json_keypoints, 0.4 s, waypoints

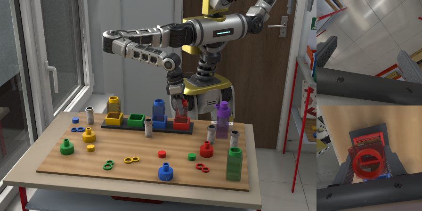R 291 -327 106, 14 18 -97, 80 -60 0, 50. L 277 293 455, 0 0 -100, 0 100 0, 110. Base. Camera 1627 -1169 847, -80 43 -42, 48 88 0
{"right": {"points": [274.3, -349.3, 223.3, 262.8, -306.0, 106.6, 318.4, -348.2, 106.3]}, "left": {"points": [276.9, 293.4, 574.7, 277.0, 358.5, 454.7, 277.0, 228.5, 454.7]}, "base": [0.0, 0.0, 0.000]}

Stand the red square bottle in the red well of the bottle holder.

{"right": {"points": [273.9, -349.2, 216.9, 264.1, -307.2, 100.1, 316.6, -347.0, 100.0]}}
